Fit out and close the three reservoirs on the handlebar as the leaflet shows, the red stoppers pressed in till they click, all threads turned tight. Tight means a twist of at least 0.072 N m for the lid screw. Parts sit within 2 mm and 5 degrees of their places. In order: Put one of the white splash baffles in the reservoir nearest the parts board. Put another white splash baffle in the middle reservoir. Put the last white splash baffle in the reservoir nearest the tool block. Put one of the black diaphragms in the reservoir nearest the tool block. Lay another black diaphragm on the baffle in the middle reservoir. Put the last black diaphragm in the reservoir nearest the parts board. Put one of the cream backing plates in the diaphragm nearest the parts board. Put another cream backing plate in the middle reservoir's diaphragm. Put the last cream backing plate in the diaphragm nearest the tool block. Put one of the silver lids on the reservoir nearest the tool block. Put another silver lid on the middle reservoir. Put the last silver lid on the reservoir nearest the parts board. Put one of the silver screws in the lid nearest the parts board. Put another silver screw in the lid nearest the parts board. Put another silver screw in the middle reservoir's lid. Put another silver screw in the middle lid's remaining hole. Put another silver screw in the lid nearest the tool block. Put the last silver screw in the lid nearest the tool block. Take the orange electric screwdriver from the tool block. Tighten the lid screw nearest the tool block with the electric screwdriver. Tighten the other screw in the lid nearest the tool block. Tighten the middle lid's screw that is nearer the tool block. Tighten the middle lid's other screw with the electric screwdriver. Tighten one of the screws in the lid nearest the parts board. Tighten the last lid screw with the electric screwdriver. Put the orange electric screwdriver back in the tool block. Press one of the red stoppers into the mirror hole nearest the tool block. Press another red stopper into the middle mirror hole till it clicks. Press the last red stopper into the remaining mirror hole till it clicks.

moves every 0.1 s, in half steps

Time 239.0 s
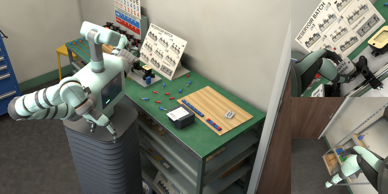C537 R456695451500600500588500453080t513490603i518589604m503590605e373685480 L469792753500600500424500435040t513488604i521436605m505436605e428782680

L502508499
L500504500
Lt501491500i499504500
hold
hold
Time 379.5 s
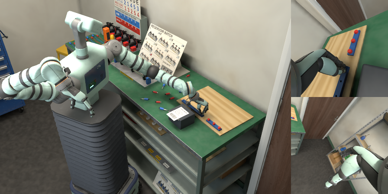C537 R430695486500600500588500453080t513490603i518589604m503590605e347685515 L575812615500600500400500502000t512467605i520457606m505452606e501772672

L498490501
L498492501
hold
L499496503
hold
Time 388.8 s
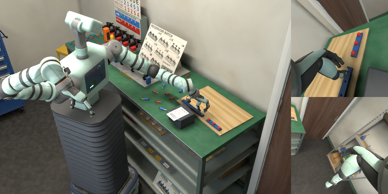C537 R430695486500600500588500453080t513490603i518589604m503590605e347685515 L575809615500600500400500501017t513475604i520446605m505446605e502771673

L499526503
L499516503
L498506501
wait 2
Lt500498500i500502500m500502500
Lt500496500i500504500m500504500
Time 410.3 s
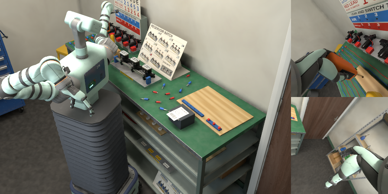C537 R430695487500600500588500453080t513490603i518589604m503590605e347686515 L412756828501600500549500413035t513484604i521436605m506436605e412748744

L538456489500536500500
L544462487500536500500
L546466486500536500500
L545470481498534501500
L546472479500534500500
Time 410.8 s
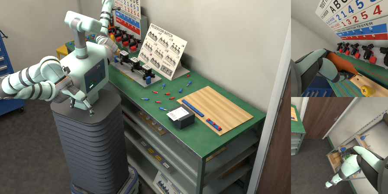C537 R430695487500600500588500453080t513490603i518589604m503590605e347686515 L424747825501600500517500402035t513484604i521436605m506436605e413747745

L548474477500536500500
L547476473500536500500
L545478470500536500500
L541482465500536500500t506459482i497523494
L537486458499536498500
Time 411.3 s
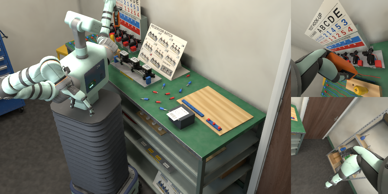C537 R430695487500600500588500453080t513490603i518589604m503590605e347686515 L436742818500600500483500401035t513484604i521436605m506436605e415749745

L531490453499536498500
L527492450498536501500
L520496448497536499500
L515500447497536499500
L511504444499536498500
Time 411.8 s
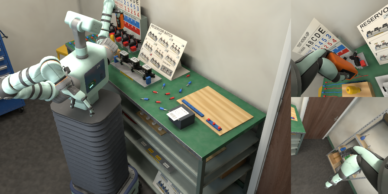C537 R430695487500600500588500453080t513490603i518589604m503590605e347686515 L442742805500600500451500413035t515485604i520436605m506437605e413754743

L506504445499536498500
L504508445497536499500e451508478
L502510446497536499500
L500512450497534499500
L500516457497530499500
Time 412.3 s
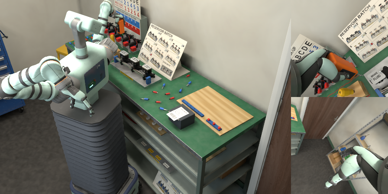C537 R430695487500600500588500453080t513490603i518589604m503590605e347685515 L443745792500600501426500432035t515485604i520436605m506437605e403758737

L499516469497524499500
L500514483497516499500t503459481
L502506492497508499500
hold
L502496499500500500500
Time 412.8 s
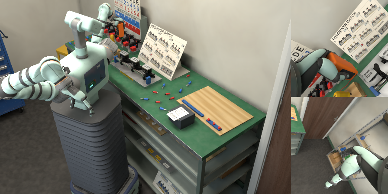C537 R430695487500600500588500453080t513490603i518589604m503590605e347685515 L443749786500600500416500445035t514484604i520436605m506437605e401760734

hold
hold
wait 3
L498498497
L495502496t502459482
L495502496
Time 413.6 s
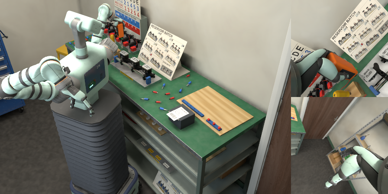C537 R430695487500600500588500453080t513490603i518589604m503590605e347685515 L442750786500600500417500445035t514484604i520436605m506437605e401761734

L496500498
hold
hold
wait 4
L504496495
L507496493
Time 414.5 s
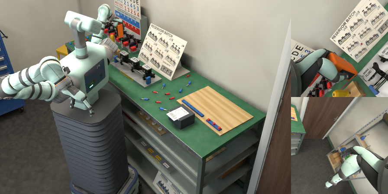C537 R430695487500600500588500453080t513490603i518589604m503590605e347685515 L442751786500600500417500445035t512484604i520437605m506436605e401762733

hold
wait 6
L502494499
L502496499t505459481
L501498497
L501500497
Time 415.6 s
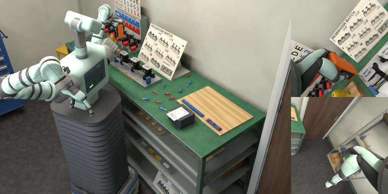C537 R430695487500600500588500453080t513490603i518589604m503590605e347685515 L442751785500600500417500445035t512484604i520437605m506436605e401762733

L502500499
L502502499
L503504498
L502506499
L502508499e493504493
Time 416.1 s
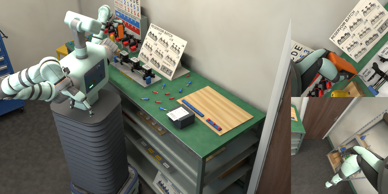C537 R430695486500600500588500453080t513490603i518589604m503590605e347685515 L442752785500600500417500445035t512484604i520437605m506436605e401763733

Le491502494
hold
hold
hold
hold
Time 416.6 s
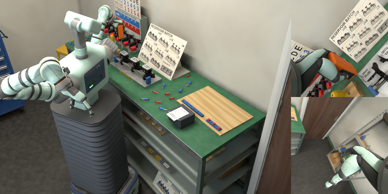C537 R429695486500600500588500453080t513490603i518589604m503590605e347686515 L442752785500600500417500445035t512484604i520437605m506436605e400763732

hold
hold
hold
hold
hold
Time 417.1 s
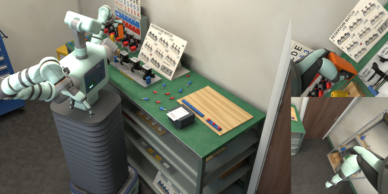C537 R429695486500600500588500453080t513490603i518589604m503590605e347685515 L442752785500600500417500445035t512484604i520437605m506436605e400763732

L502506503
L502508503
L502508503t506459482
L502508506
hold
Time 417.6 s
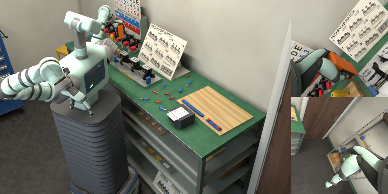C537 R429695486500600500588500453080t513490603i518589604m503590605e347685515 L442752785500600500417500445035t514485604i520437605m506437605e400763733

L503508505
L503508505
L503508505
L503508505
hold
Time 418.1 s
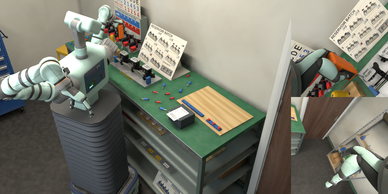C537 R429695486500600500588500453080t513490603i518589604m503590605e347685515 L442752786500600500417500445035t514485604i520437605m506437605e400762733

hold
L502508503
hold
hold
L504510502
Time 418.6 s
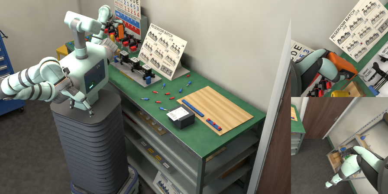C537 R429695486500600500588500453080t513490603i518589604m503590605e347685515 L442753786500600500417500445035t514485604i520437605m506437605e401763733

hold
hold
hold
hold
hold
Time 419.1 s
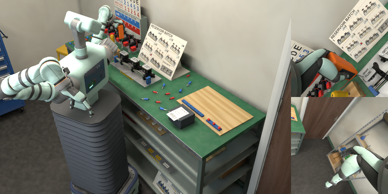C537 R429695486500600500588500453080t513490603i518589604m503590605e347685515 L442753786500600500417500445035t514485604i520437605m506437605e401763733

hold
Lt503459482i498522494
L502510503
hold
hold
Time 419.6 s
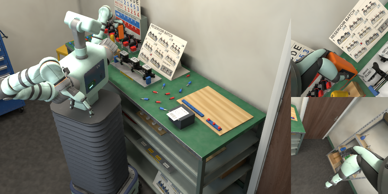C537 R429695486500600500588500453080t513490603i518589604m503590605e347685515 L442753786500600500417500445035t514485604i521437605m506437605e401763733

hold
hold
hold
hold
hold
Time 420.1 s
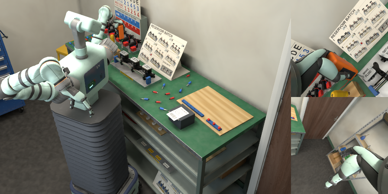C537 R429695486500600500588500453080t513490603i518589604m503590605e347685515 L442753786500600500417500444035t518485604i520436605m505438605e401763733

hold
Lt497458482m499519493
hold
Lt492458482m500516494
Lt490458481i500523493
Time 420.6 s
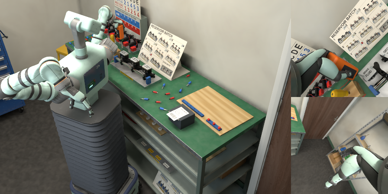C537 R429695486501600500588500453080t513490603i518589604m503590605e347685515 L442753786500600501418500443034t523485604i518436605m503441604e401763732

hold
Lt489458481
hold
Lt488458481
L506506501
L506500501500500500500t487458481
L504494502500494500500
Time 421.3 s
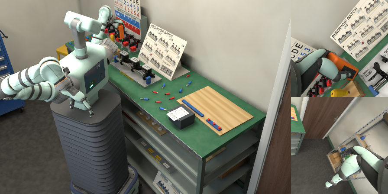C537 R429695486500600500588500453080t513490603i518589604m503590605e347686515 L442753786500600500420500441034t521485604i519436605m503440605e401763732

L504492502500488500500
L503490501500484500500
L502490499500486500500t489458481i500522494m501518493
L502490499500490500500e503502501
L502486499502494499500e505498504
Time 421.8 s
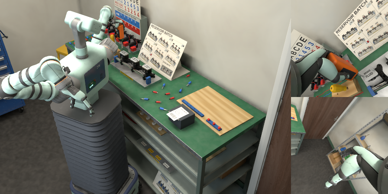C537 R430695487500600500588500453080t513490603i518589604m503590605e347685515 L442753787499600500430499429035t515485604i521436605m504438606e400763732

L502484499502498499500t491458481i498520494m501520491
L502480499500500500500
L502472496
L503460493502506499500t504458481i497522493
L505448487502510499500
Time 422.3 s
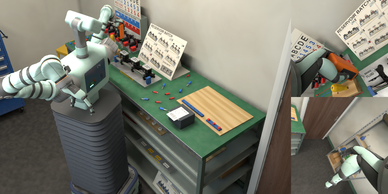C537 R430694488500600500588500453080t513490603i518589604m503590605e347685515 L443751787499600499431499428036t516485604i521437605m506438606e398762732

L514444471502516499500
L523454455502520499500
L531488450502522499500e502504499
L536510454499524498500e509520496
L530522470497518499500
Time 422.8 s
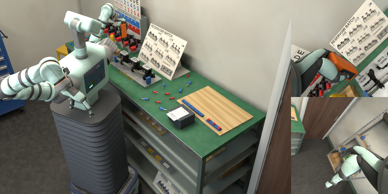C537 R429695486500600500588500453080t513490603i518589604m503590605e347685515 L449746776500600501419500442035t514485604i521437605m507437606e396758733

L519522485498512501500
L509510492
L503500493
L499496496499502498500t505458482m498522491
hold
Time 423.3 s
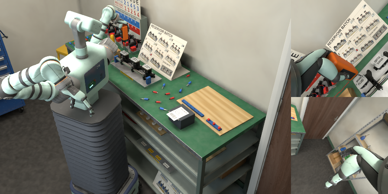C537 R430695487500600500588500453080t513490603i518589604m503590605e347685515 L451749775500600500416500446035t515485604i521437605m506438606e397761732

hold
hold
hold
hold
hold
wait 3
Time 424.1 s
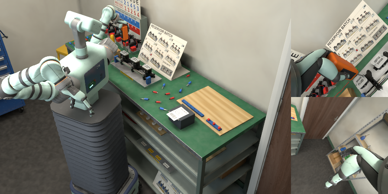C537 R430695487500600500588500453080t513490603i518589604m503590605e347686515 L451749775500600500416500446035t516485604i521437605m506438606e397761732

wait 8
L502496499
L501498502
L501500502
L503500501
hold
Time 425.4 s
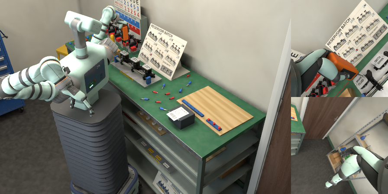C537 R430695487500600500588500453080t513490603i518589604m503590605e347686515 L451750775500600500416500446035t516485604i521437605m506438606e398762732

hold
Lt504458481i496522493
hold
hold
hold
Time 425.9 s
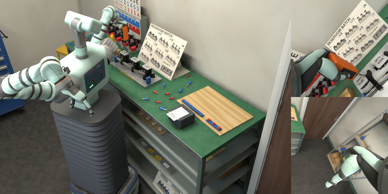C537 R430695487500600500588500453080t513490603i518589604m503590605e347686515 L451750775500600500416500446035t518485604i519437605m506438605e398762732

hold
hold
L500496500
L499496503
hold
hold
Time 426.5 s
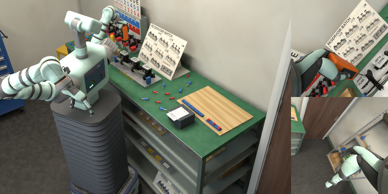C537 R430695487500600500588500453080t513490603i518589604m503590605e347686515 L451750776500600500416500446035t518485604i519437605m505439605e398762732

L501494497
Lt501458481m499520491
hold
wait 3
Lt500458482m500520492
hold
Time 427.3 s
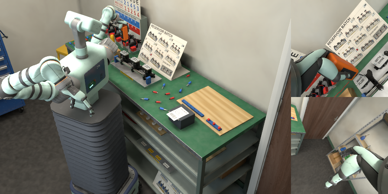C537 R430695487500600500588500453080t513490603i518589604m503590605e347686515 L451750776500600500416500446035t517485604i519437605m505439605e398762732

hold
L500496500
L501498502
hold
L502500499t500458482i499522494
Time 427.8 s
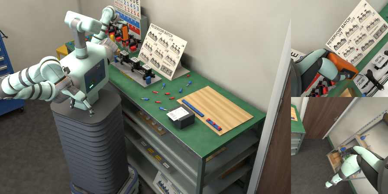C537 R430695487500600500588500453080t513490603i518589604m503590605e347686515 L451751776500600500416500446035t516485604i519437605m505438605e398762732

L502502499
L501502497
L502504499
L503508501
L503512501
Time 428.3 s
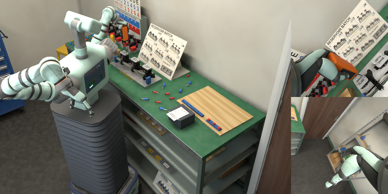C537 R429695486500600500588500453080t513490603i518589604m503590605e347685515 L451751776501600500416500446035t515485604i520437605m506438605e398763731

L501514502
hold
L501512504499500503500
hold
L503512505
